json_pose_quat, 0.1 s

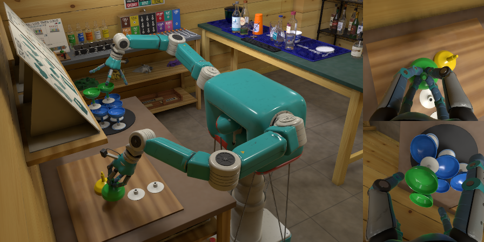R 458 -625 224, 42 -15 -89, 34 94 1, 99, tips 0 -56 123, 96 0 108, 0 56 123, -92 0 112. L 644 42 108, 52 -27 -81, 33 -81 48, 11, tips 0 12 122, 11 0 123, 0 -12 123, -13 0 123. Base. Camera 802 993 871, -37 -79 -49, -89 45 -5
{"right": {"position": [0.458, -0.625, 0.224], "rotation": [0.227, 0.171, 0.958, -0.038], "gripper": 0.099, "thumb": [0.000, -0.056, 0.123], "index": [0.096, 0.000, 0.108], "middle": [0.000, 0.056, 0.123], "ring": [-0.092, 0.000, 0.112]}, "left": {"position": [0.644, 0.042, 0.108], "rotation": [0.204, 0.923, 0.230, 0.232], "gripper": 0.011, "thumb": [0.000, 0.012, 0.122], "index": [0.011, 0.000, 0.123], "middle": [0.000, -0.012, 0.123], "ring": [-0.013, 0.000, 0.123]}, "base": [0.000, 0.000, 0.000]}

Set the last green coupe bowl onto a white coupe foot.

{"right": {"position": [0.455, -0.580, 0.241], "rotation": [0.212, 0.223, 0.951, -0.019], "gripper": 0.100, "thumb": [0.000, -0.057, 0.123], "index": [0.096, 0.000, 0.109], "middle": [0.000, 0.057, 0.123], "ring": [-0.096, 0.000, 0.108]}, "left": {"position": [0.627, 0.045, 0.127], "rotation": [0.261, 0.921, 0.265, 0.117], "gripper": 0.000, "thumb": [0.000, 0.005, 0.118], "index": [-0.003, 0.000, 0.115], "middle": [0.000, 0.001, 0.115], "ring": [0.001, 0.000, 0.116]}}
